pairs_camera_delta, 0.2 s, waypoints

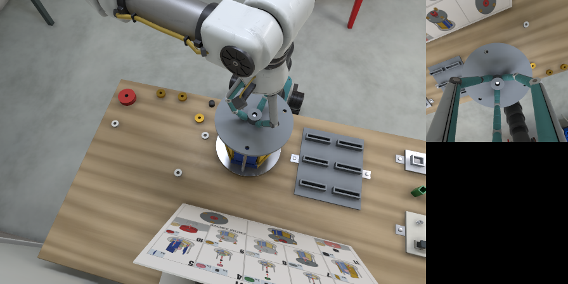R 93 -57 641, 3 40 92, -44 -82 37, 24, tips 0 -18 198, 16 10 199, -17 10 200. Camera 738, -3 -41 -91

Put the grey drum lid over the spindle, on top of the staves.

position x=+0 y=+2 z=+5 grip=-14 thumb thumb_x=+0 thumb_y=+13 thumb_z=-4 index index_x=-21 index_y=-10 index_z=-8 middle middle_x=+23 middle_y=-13 middle_z=-9
